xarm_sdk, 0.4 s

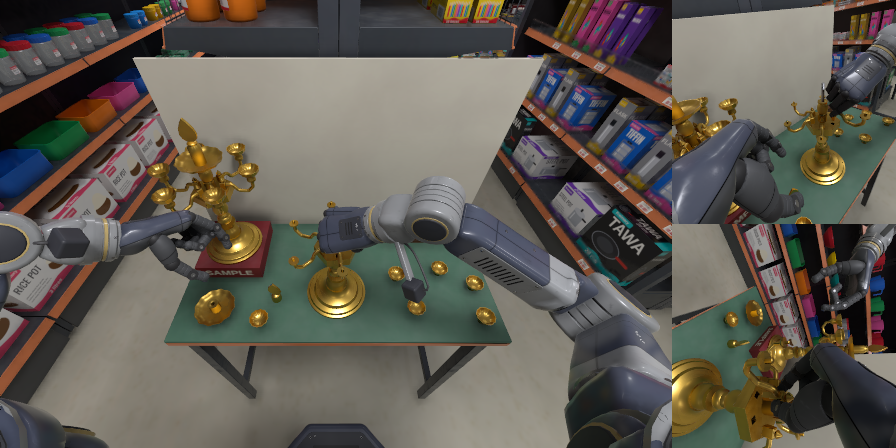R 449 -4 250, 54 6 -84, -10 99 0, 1, tips 15 35 124, 16 56 125, 6 45 63, -10 42 56, -22 42 51. L 386 212 292, -6 -52 -85, -90 40 -18, 32, tips 15 -14 124, 15 -79 125, 6 -43 74, -10 -40 66, -21 -39 59. Base. Head 0 47. Camera 113 1 672, 68 0 -73, 0 -100 0
right.set_servo_cartesian([448.7, -3.6, 250.0, 179.8, 32.8, -174.4])
right.set_gripper_position(6)
right.move_thumb(14.9, 34.9, 124.1)
right.move_index(16.0, 56.3, 125.4)
right.move_middle(6.4, 45.0, 62.5)
right.move_ring(-10.4, 42.0, 56.2)
right.move_little(-21.8, 41.6, 50.8)
left.set_servo_cartesian([386.5, 211.8, 291.6, -168.1, -29.8, -120.1])
left.set_gripper_position(282)
left.move_thumb(14.6, -14.4, 124.4)
left.move_index(14.9, -78.9, 125.4)
left.move_middle(6.0, -43.5, 74.3)
left.move_ring(-9.7, -40.3, 65.8)
left.move_little(-21.4, -39.0, 59.4)
base.move(0.0, 0.0, 0.0)
head.move(-0.1, 46.9)

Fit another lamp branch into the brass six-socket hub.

right.set_servo_cartesian([450.0, -4.4, 245.4, 180.7, 31.4, -173.1])
right.set_gripper_position(0)
right.move_thumb(19.2, 65.4, 110.3)
right.move_index(22.3, 27.7, 110.6)
right.move_middle(6.4, 44.9, 62.3)
right.move_ring(-10.5, 41.9, 55.9)
right.move_little(-21.4, 41.6, 50.6)
left.set_servo_cartesian([386.5, 212.0, 291.5, -168.1, -29.7, -120.1])
left.set_gripper_position(284)
left.move_thumb(14.7, -14.4, 124.4)
left.move_index(14.9, -78.7, 125.4)
left.move_middle(6.0, -43.5, 74.4)
left.move_little(-21.3, -39.1, 58.8)
